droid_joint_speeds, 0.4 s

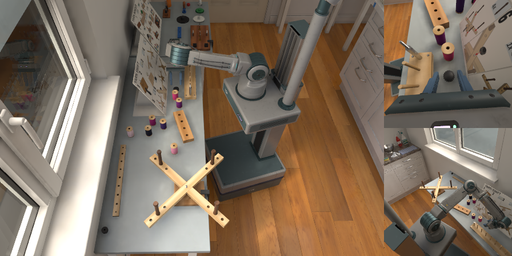R joints 11 76 -62 101 79 96 0, 409 -282 817, 15 57 -81, 96 -27 0, 45. Torso joints 538. Base. Camera 701 989 2065, -18 -58 -79, -96 29 0

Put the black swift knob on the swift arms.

[0.01, 0.02, 0.03, -0.02, 0.02, -0.02, 0.00, 0.59, 0.000, 0.000, 0.000, 0.000]
